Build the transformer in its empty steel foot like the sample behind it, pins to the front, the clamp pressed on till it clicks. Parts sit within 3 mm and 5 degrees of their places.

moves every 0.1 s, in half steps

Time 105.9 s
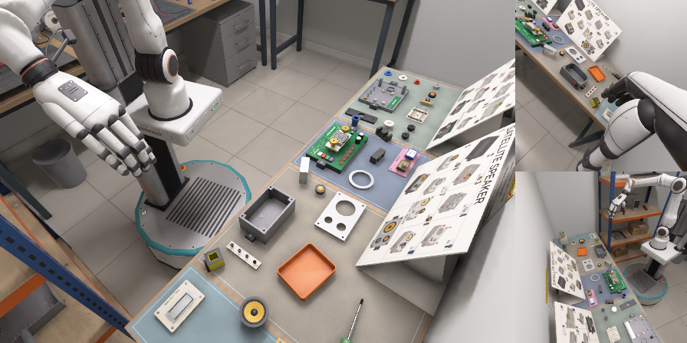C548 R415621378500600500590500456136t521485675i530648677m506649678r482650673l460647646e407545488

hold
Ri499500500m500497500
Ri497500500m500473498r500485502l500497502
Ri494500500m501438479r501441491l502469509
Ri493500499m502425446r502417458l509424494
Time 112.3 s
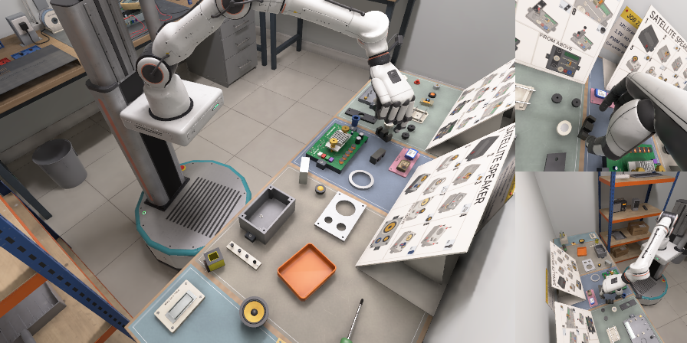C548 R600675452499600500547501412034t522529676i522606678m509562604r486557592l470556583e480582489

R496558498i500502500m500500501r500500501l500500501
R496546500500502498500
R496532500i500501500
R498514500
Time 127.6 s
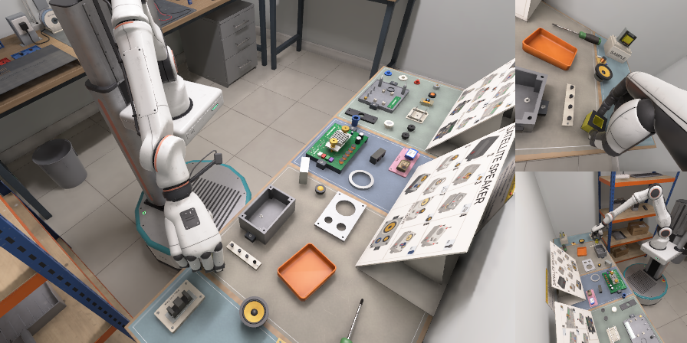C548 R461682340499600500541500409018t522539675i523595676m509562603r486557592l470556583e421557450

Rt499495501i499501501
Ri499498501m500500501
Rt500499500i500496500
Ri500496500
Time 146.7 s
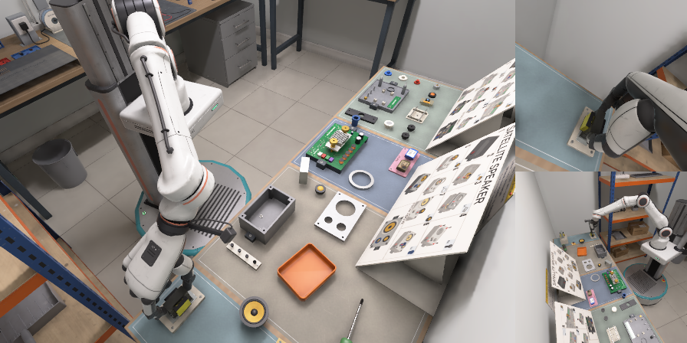C548 R443675313500600500435500424030t522532677i522601678m509564589r485561579l469560572e430572434

R500498502t501511498i501490498
Rt500499500i501500500
R498494504t500499500i501501500
R498476504t500498500i500501500
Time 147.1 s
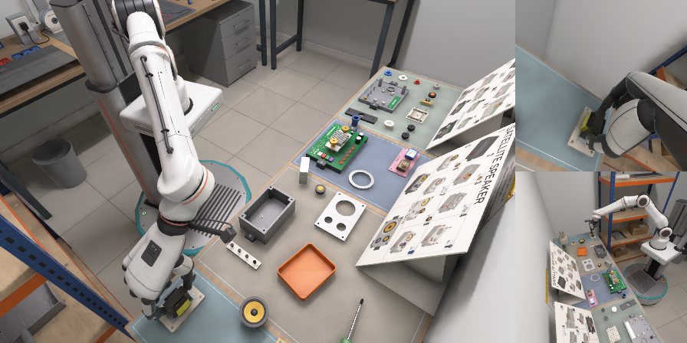C548 R443675313500600500435500424033t522530677i522603678m509564589r485561579l469560572e430572434

R500450504t500498500i500502500
R505422507t500497500i500503500
R512408517500498500500t500491500i500509500m500498507r500498506l501498505
R532426542502494500500t500487500i500513500m500497510r500498505l500498504
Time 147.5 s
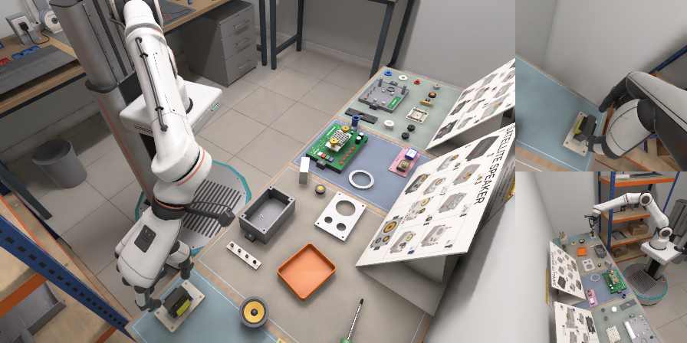C548 R445660314500600499436499423039t522525677i522608678m509564591r485560581l469559573e429568439

R551452566502490500500t500487500i500513500m500498511r500497509l501497508
R564476579500490500500m500500508r500500505l500499505
R567488584500488500500t499496500m500500506r500501505l500501504
R569498586502488500500r500500503l501500502
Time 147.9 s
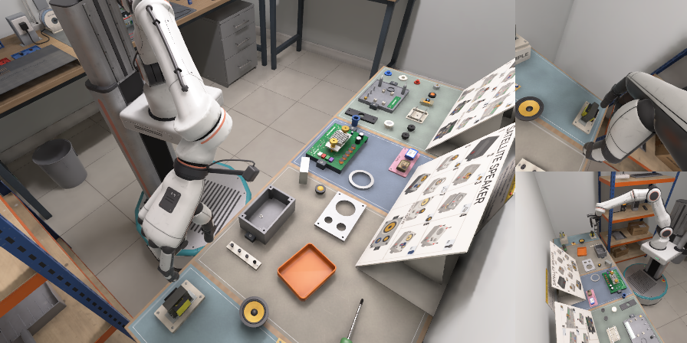C548 R458654330500600499442499418057t522513677i522621678m509562603r486559589l469557581e430559451

R569498586502488500500m500500502r500500503l501500502
R569498586502488500500r500499502
R567498586502488500500r500499502l501499502
R567500586504488500500
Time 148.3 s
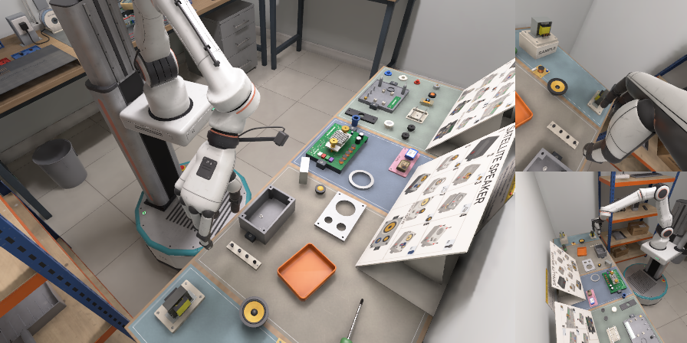C548 R473653347500600498449498414058t521512677i522621678m509562605r486558593l469556583e431554462

R569500586504488498500r500499501
R569500584502488498500
R569498586502488498500
R567498586502488500500
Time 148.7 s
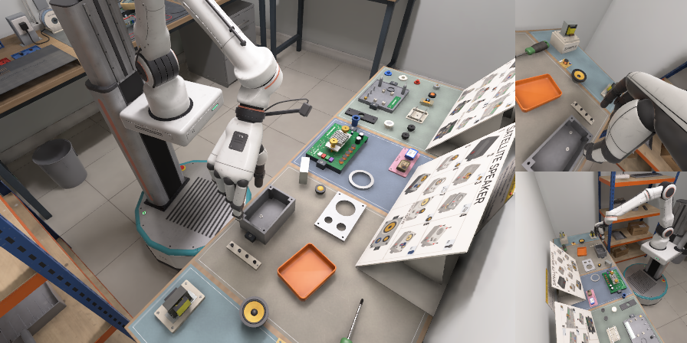C548 R488653366500600498457498410058t521512677i522621678m509562605r486557594l470555584e432551470

R569498584502486500500
R569498584504486498500
R567496584504488498500
R567496584502488498500
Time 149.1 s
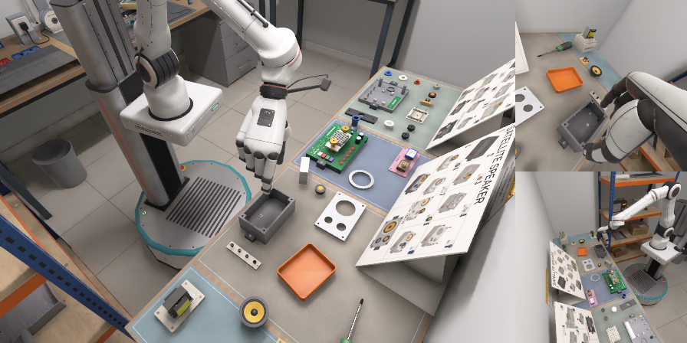C548 R504652384500600499466499406058t521512677i522621678m509562605r486557594l470555584e433550476

R567498584502488500500
R569498584502488500500
R568500582502488498500
R562512575504488498500
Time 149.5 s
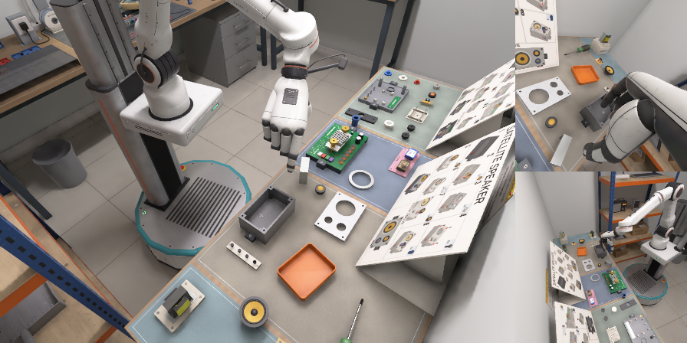C548 R519652402500600498474498403058t521512677i522621678m509562605r486557594l470555584e437550481

R550526562504490498500
R530542537502494498500
R509550513
R500532500
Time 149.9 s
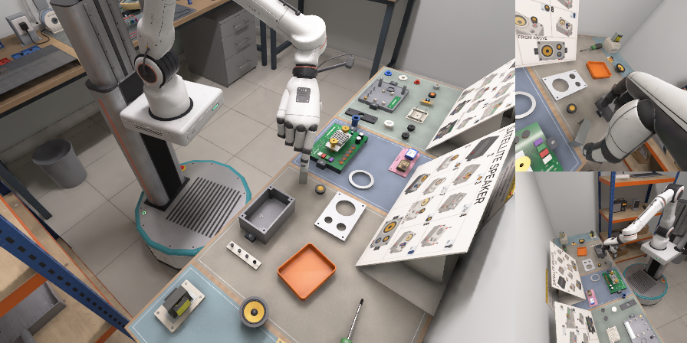C548 R527660410500600499479499402058t521512677i522621678m509562605r486557594l470555584e442552481

R496510498
hold
hold
R500522504502500500500t500502500i499498500
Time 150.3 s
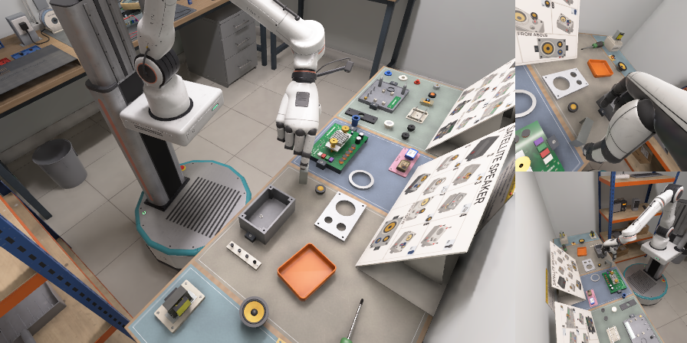C548 R527661410500600499479500402058t521512677i522621678m509562605r486557594l470555584e442552481

R499548506t500504500i499496500
R497560506i500496500
R498556504t501500500i501500500
R498544502t501506500i501494500m500500499r500500499l500500499
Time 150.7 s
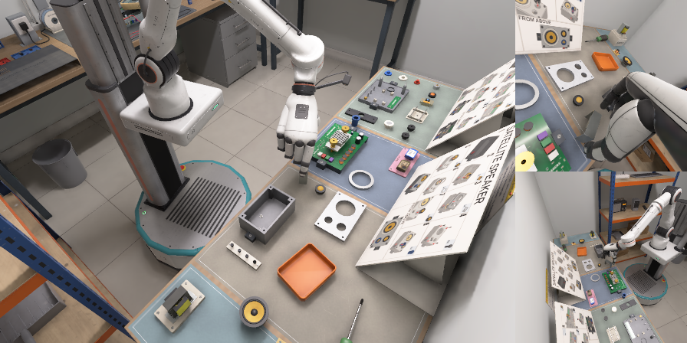C548 R527672411500600500479500402053t521515677i521617678m509562605r486557594l470555584e447555479

R498532502t500501500i500498500m500500501r500500501l500500501
R498514502t500506500i500494500m500500499r500500499l501500500
R496504500t499499500i499502500m500500501r500500501l500500501
Rt500499500
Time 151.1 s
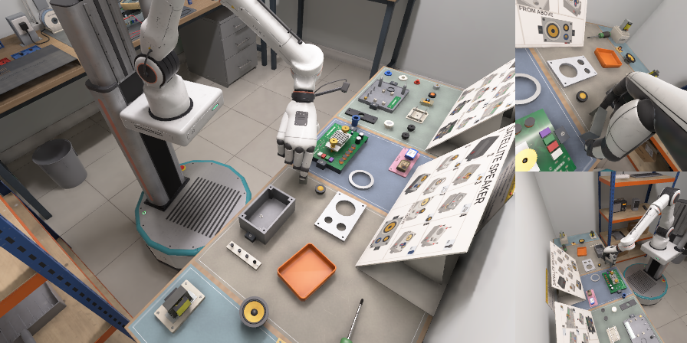C548 R527678411500600500479500402047t522519677i522613678m509562605r486557593l470555585e448556478

R498498500
hold
hold
Rt500505500i500495500
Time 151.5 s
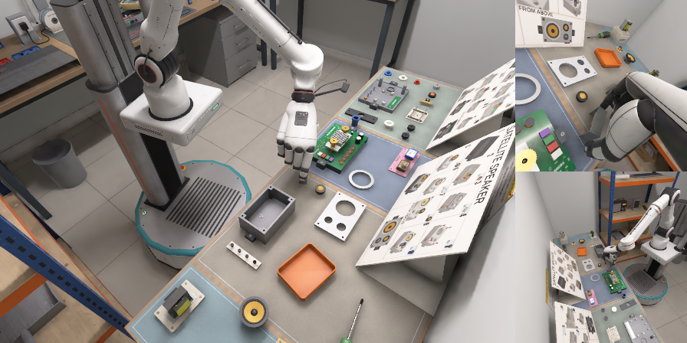C548 R527678411500600500479500402050t521518677i521616678m509562606r486557594l469555585e449556478

hold
Rt500505500i501495500
Rt500504500i501494500
Rt500504500i500494500
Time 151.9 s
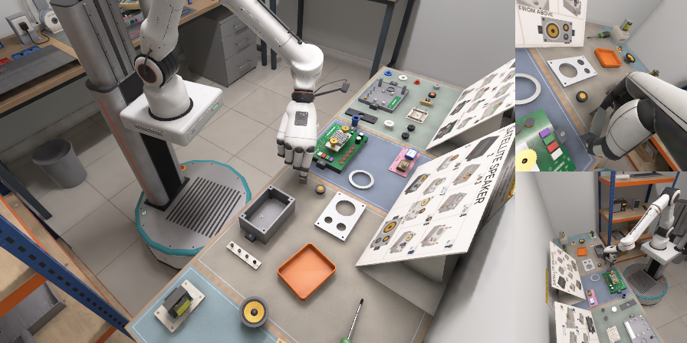C548 R527678411500600500479500402039t522524677i522608678m509562606r486557594l469555585e449556478

Rt500504500i500494500
Rt500500499i500499500
Rt500513498i501486498m500500498r500500498l501500498
Rt502527495i503473494m500499495r500500496l501501496
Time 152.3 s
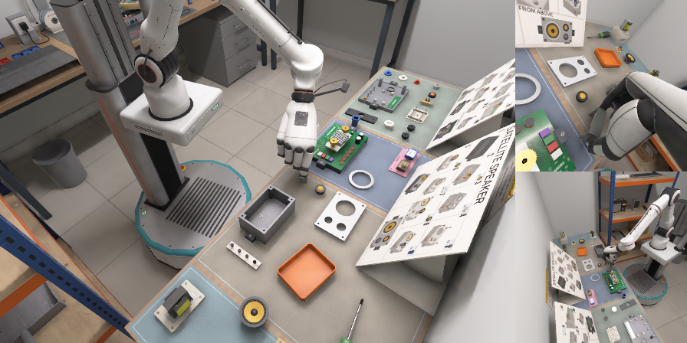C548 R527678411500600500479500402037t521525676i522605678m509562605r486557594l469555585e448556478

Rt503538491i505463489r500500496
R498488500m500500495r500500496l501501496
R498470500t503539490i504462489m500500495r500500496l501501496
R498442500m500500495r500500496
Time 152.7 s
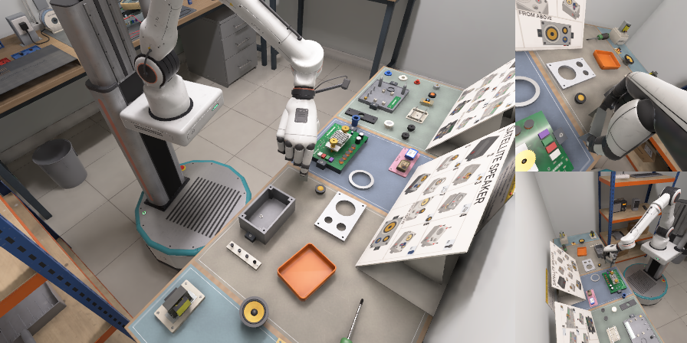C548 R527675411500600500479500402034t521527677i523604678m509561598r486557588l470557579e447555479

R498418500m500500496r500501496l500501497
R491404493i505463489m500500496r500501496l500501497
R480402480502502500500m500500496r500501496l500501497
R462420458502506500500
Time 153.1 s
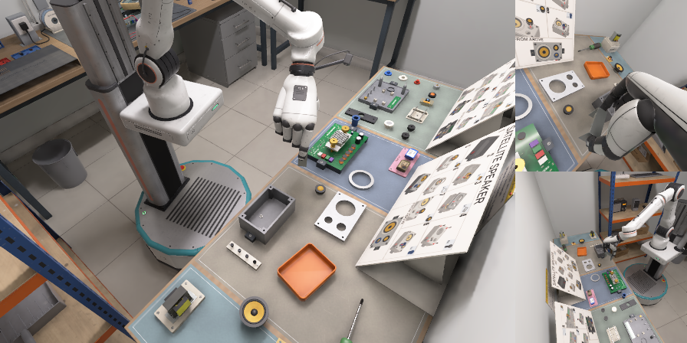C548 R524653408501600500478501402034t521527677i522604678m509561592r486558583l469558575e439551482

R445454434500510500500m500501497r500501497l500501497
R432480418500512500500
R429490416500512502500m500502498r499502498
R425494415500512502500
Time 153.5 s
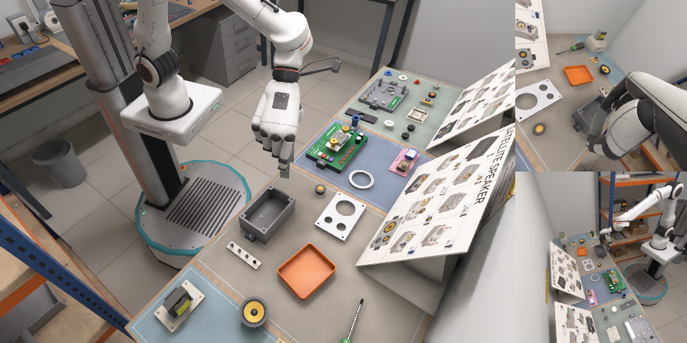C548 R510649391500600502470502405035t521527677i522604678m509563589r486559580l469559572e433550479

R427496416498512500500
R427494414498514500500
R427494416498514502500
R429494418496512502500
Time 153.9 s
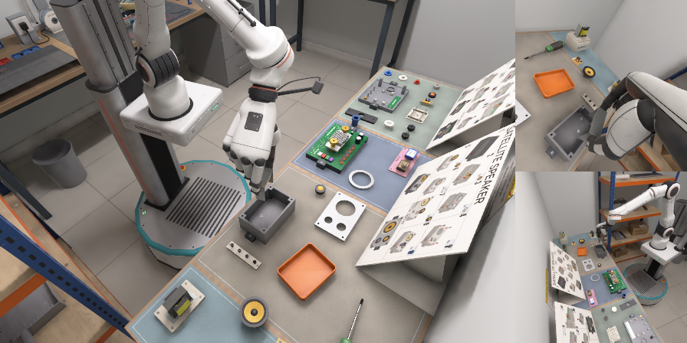C548 R494649373500600502461502408035t521527677i522604678m509563589r486560580l469559572e431550474

R429496416496512502500
R429494416498514502500
R429496418498514502500
R429496416498512502500
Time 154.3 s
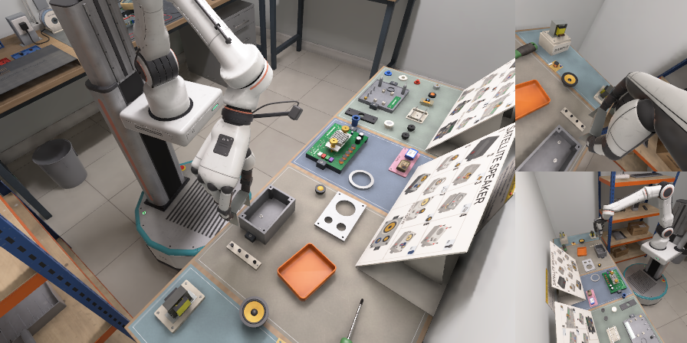C548 R480648357500600502453502412035t521527677i522604678m509563589r486560580l469559572e430552467

R429494416496512500500
R429494416496512500500
R429494418498512502500
R429494416498514502500
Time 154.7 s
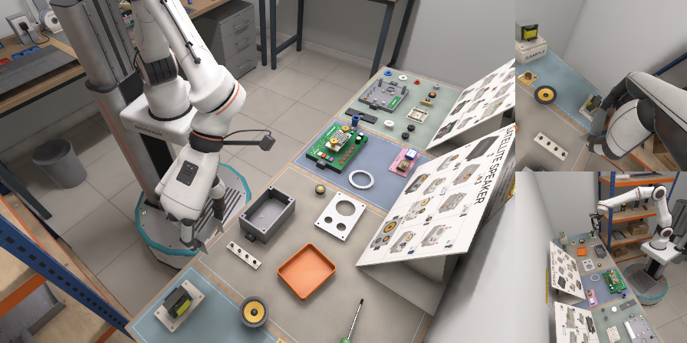C548 R464647338500600502446502416035t521527677i522604678m509563589r486560580l469559572e430556457

R429494414496514502500
R429496416496512502500
R429498416498512502500
R441514431498510500500
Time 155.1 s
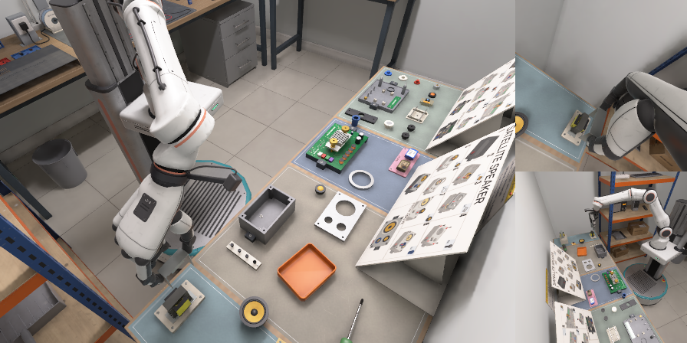C548 R447647318500600502437501422035t521527677i522604678m509563589r486560580l469559572e429563444

R462542458496506500500
R484554482
R494550495496502502500
R500532502
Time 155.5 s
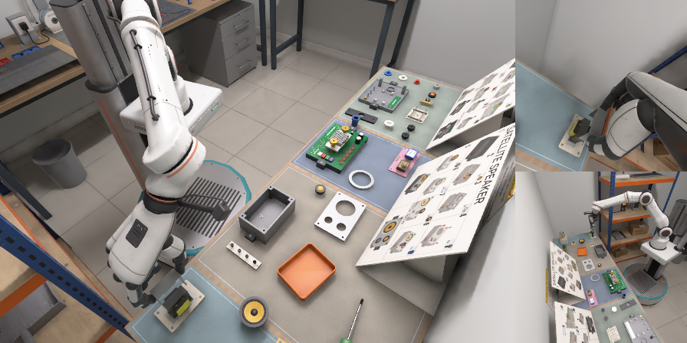C548 R443658313500600501435501424035t521527677i522604678m509563589r486560580l469559572e428568438

hold
R502498502
hold
hold
hold
